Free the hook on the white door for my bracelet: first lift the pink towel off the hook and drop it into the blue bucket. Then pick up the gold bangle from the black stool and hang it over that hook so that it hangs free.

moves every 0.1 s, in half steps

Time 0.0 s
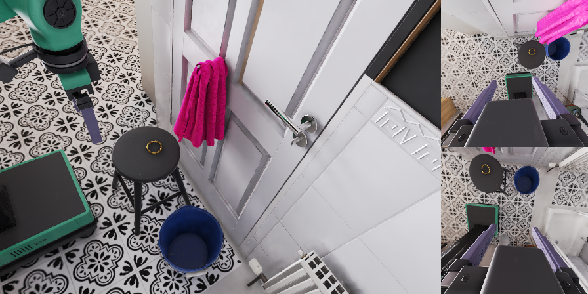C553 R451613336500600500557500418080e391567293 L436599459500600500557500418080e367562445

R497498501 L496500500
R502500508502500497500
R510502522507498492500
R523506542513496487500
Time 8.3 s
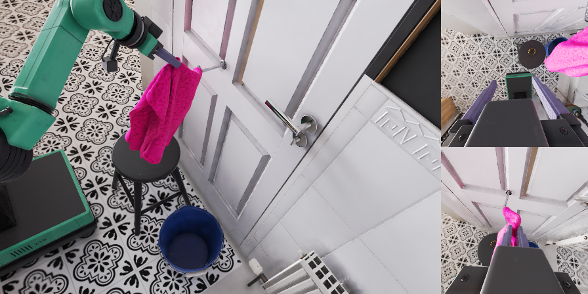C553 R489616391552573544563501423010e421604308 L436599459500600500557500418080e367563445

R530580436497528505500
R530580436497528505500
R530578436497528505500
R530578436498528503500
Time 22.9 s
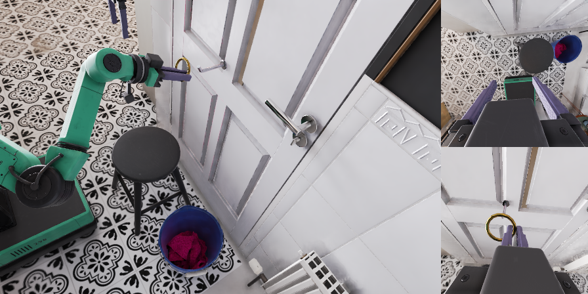C553 R496633405575542551556500417008e426648318 L436639459500600500557500418080e367602445

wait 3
R496498502
hold
hold
R497498501
hold
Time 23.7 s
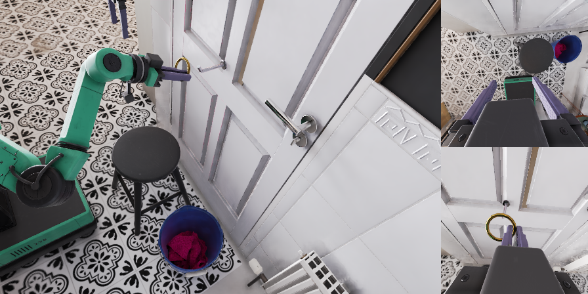C553 R496633405575542551556500417008e426648318 L436639459500600500557500418080e367602445

R499498502
R506502506
R513504513
R527508521
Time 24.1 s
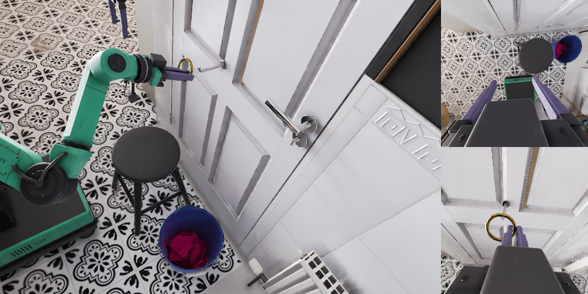C553 R499634407575542551556500417008e427649320 L436639459500600500557500418080e367602445

R536512526501500498500
R536516526502500497500
R530518523503502495500
R525518520504500493500
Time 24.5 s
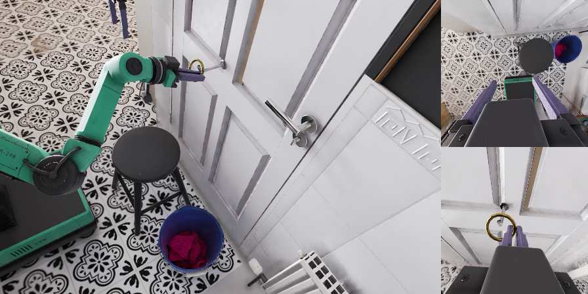C553 R507638413576540551556500417008e429652327 L436639459500600500557500418080e367602445

R524518519504500493500
R524518519505500491500
R524516519507500488500
R520514517509500485500
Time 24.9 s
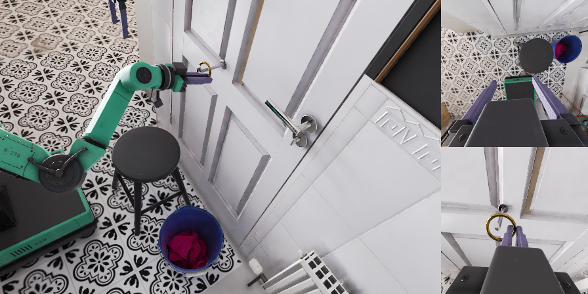C553 R513643417579532553556500417008e428655331 L436639459500600500557500418080e367602445

R517512518513500482500
R517510518513500482500
R516510517510500483500
R512510512508500486500
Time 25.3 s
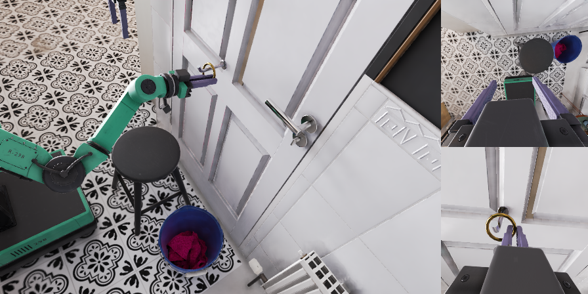C553 R517645421582519555556500417008e426662334 L436639459500600500557500418080e367602445

R506506509506500490500
R502500504
hold
hold
R497498501500500500518
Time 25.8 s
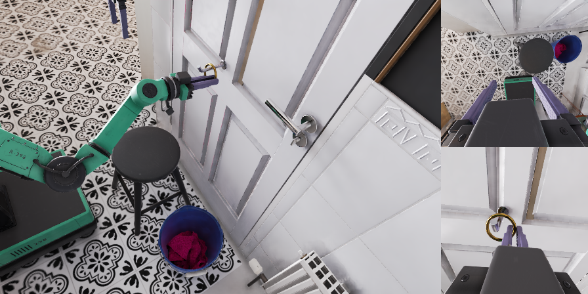C553 R518646422582514555556500417008e425664335 L436639459500600500557500418080e367602445

hold
hold
hold
R496498500
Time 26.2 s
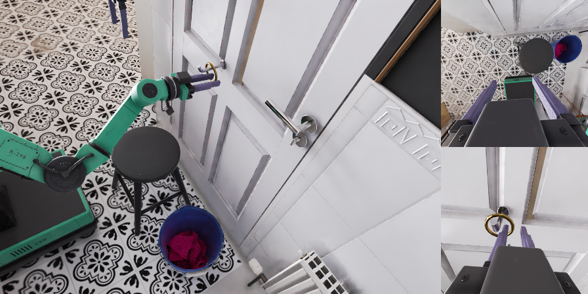C553 R518646422582514555556500417026e425664335 L436639459500600500557500418080e367602445

R489496495
R479494488500500500503
R464492478e493498465
R451490468501500498512e488496451
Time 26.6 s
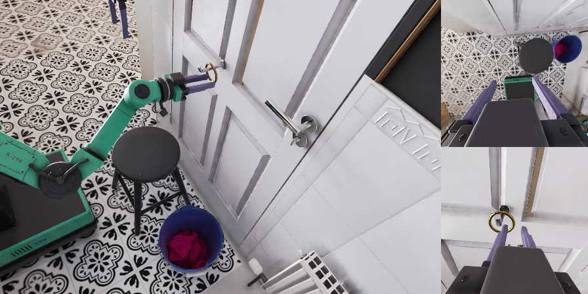C553 R512646418582514555556500417041e424664330 L436639459500600500557500418080e367603445

R442486460
R434486455500500500513
R428486454
R429486455500500500506
